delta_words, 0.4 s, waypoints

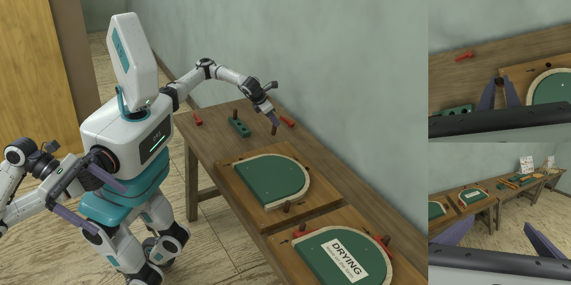R -248 754 666, 83 50 -26, -34 8 -94, 128. L 307 989 1409, 52 83 20, 36 1 -93, 20. Base. Camera 1157, 2 62 78, 100 -3 0

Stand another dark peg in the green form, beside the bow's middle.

R right 0 L right 97 down 13 near 114 cw 11 close 20 B500500500
